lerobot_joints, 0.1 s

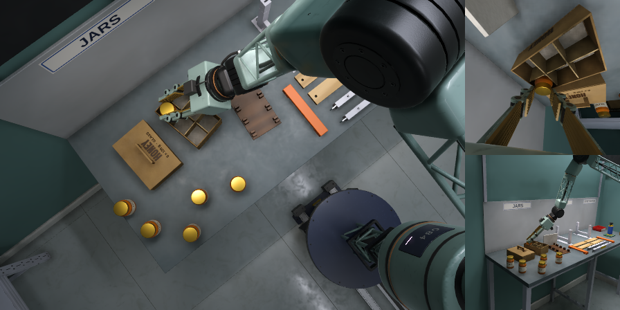R joints -12 60 104 -63 -34 22, 894 356 107, 36 59 -72, -85 53 1, 44. Torso joints 323. Camera 577 350 1104, 8 -6 -99, -60 -80 0
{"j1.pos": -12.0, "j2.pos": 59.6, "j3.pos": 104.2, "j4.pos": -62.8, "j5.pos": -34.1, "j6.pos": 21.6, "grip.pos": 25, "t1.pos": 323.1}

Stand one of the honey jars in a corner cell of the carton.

{"j1.pos": -12.1, "j2.pos": 59.6, "j3.pos": 104.0, "j4.pos": -63.2, "j5.pos": -33.7, "j6.pos": 22.1, "grip.pos": 19, "t1.pos": 323.3}
